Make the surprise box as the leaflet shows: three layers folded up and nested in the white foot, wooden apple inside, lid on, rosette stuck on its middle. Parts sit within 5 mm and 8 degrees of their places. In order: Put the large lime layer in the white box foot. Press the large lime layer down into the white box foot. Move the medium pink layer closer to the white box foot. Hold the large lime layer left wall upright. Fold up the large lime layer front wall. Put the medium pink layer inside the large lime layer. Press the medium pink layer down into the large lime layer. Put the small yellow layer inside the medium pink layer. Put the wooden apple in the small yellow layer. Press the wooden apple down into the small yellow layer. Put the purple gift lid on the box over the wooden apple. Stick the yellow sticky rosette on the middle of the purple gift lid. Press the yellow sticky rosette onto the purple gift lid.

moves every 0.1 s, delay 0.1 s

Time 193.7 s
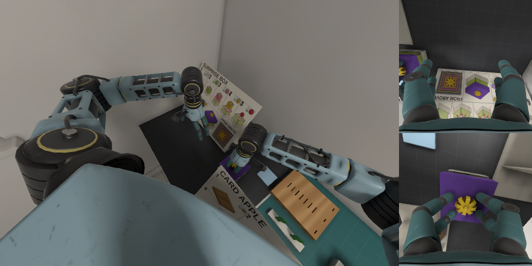C557 R539641300500600500432500427041t519471631i519528631m481528631r481472631e598572253 L494619336500600500437500578112t519566631i519434631m481434631r481566631e419568324

R500494499
R500487499t500502500i500497500m500497500r500504500
R500480499t500508498i500488498m500489498r500512498
R500479497t500508499m500488498r500512498
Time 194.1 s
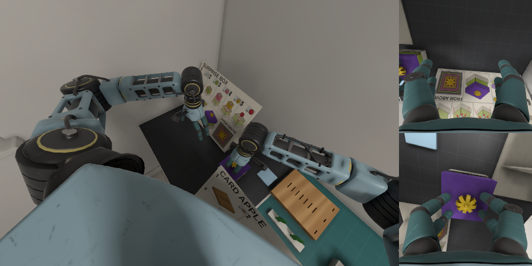C557 R539639300500600500432500427048t518468631i519532631m481531631r481469631e598571253 L494619336500600500437500578112t519566631i519434631m481434631r481566631e418568324

R499484490t500502500i500498500m500498500r500502500
R497491482t500498501i500504501m500504501r500495501e506494496
R497497477
R496501477
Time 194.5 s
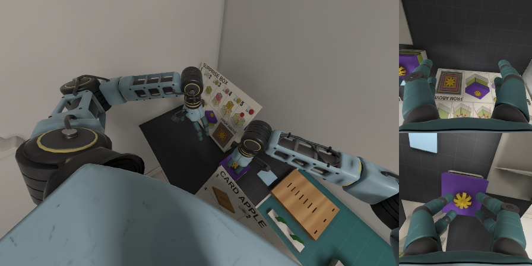C557 R539634297500600500431500427039t518472631i519527631m481527631r481473631e599569252 L494619336500600500437500578112t519566631i519434631m481434631r481566631e419568324

R497505482r500499500
R498508488
R499510494
R500510497
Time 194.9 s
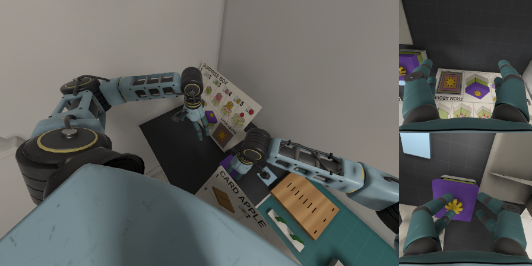C557 R538636292500600500431500427041t518471631i519528631m481529631r481471631e601569251 L494619336500600500437500578112t519566631i519434631m481434631r481566631e418568324

R500507498
hold
Rr500499501
R501502499t500494500i500506500m500506500r500493501
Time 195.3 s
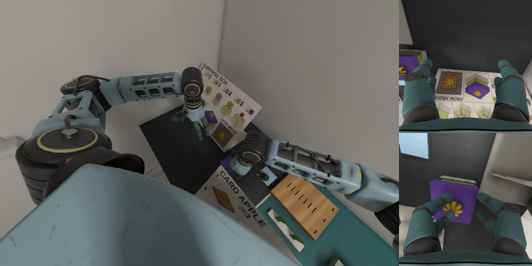C557 R538637292500600501431501427041t518471631i519528631m481529631r481471630e601570250 L494619336500600500437500578112t519566631i519434631m481434631r481566631e419568324

R501493499t500482500i500518500m500518500r500479501
R503483498t500471500i500529500m500529500r500462498
R510472496t500471500i500531500m500531500r500456495
R518466493i500523499m500522499r500477498
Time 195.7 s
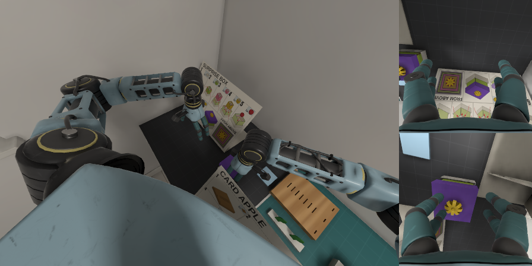C557 R538635292500600500431500427085t518448632i519549632m481549632r481446631e601570250 L494619336500600500437500578112t519566631i519434631m481434631r481566631e419568324

R529462489t500491499i500512499m500512499r500494500
R537460486r500504502
R537464487
R531470489
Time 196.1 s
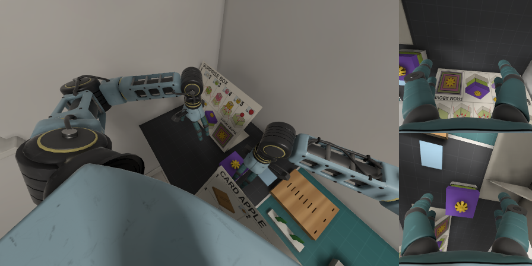C557 R547622289500600501431500427112t518435631i519566631m481566631r481432630e608564244 L494619336500600500437500578112t519566631i519434631m481434631r481566631e418568324

R520481492
hold
hold
hold
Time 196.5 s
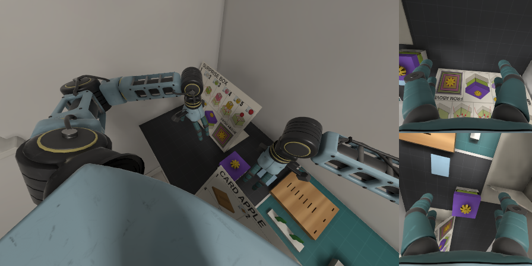C557 R553617287500600500431500427112t518435631i519566631m481566631r481434631e612560238 L494619336500600500437500578112t519566631i519434631m481434631r481566631e418568324

hold
hold
hold
hold
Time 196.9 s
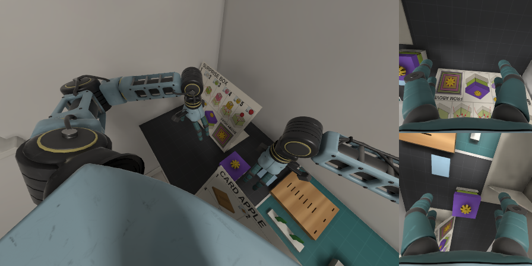C557 R554616287500600500431500427112t518435631i519566631m481566631r481434631e613560238 L494619336500600500437500578112t519566631i519434631m481434631r481566631e418568324

hold
hold
hold
hold
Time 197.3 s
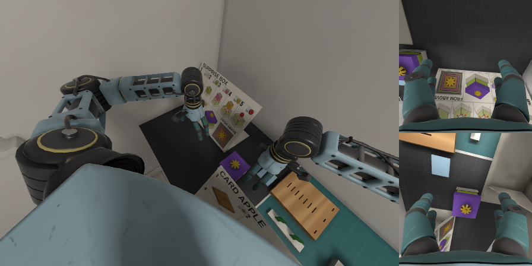C557 R554616287500600500431500427112t518435631i519566631m481566631r481434631e613560238 L494619336500600500437500578112t519566631i519434631m481434631r481566631e418568324

done
